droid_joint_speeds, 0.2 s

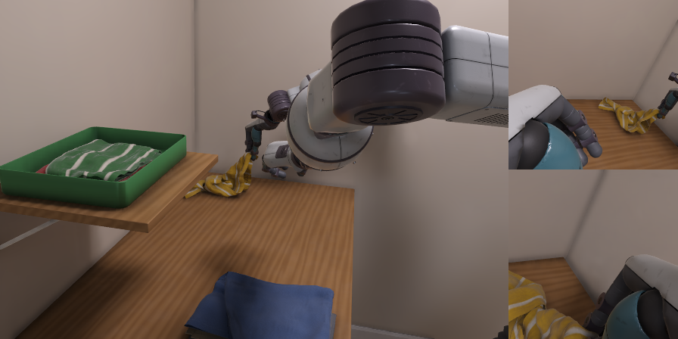R joints 103 60 -110 74 52 -53 90, 830 -614 156, 12 3 -99, 62 -78 5, 0, tips 21 43 155, 31 62 155, 5 65 155. L joints 118 36 -123 120 12 -24 151, 607 -115 287, -14 -75 -64, -99 17 2, 26, tips 21 -35 153, 30 -82 155, 6 -81 155. Torso joints 525. Base. Camera 468 974 669, 20 -92 -33, -97 -23 4

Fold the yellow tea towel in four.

[0.02, 0.00, 0.00, 0.04, 0.02, -0.10, 0.02, 1.00, 0.000, 0.000, 0.000, 0.000, 0.000, 0.000, 0.000, 0.000, 0.000, -0.18, 0.05, 0.15, 0.03, 0.15, -0.17, -0.19, 0.75, 0.000, 0.000, 0.000, 0.000, 0.000, 0.000, 0.000, -0.005, 0.001, 0.009, 0.000, 0.000, 0.00]
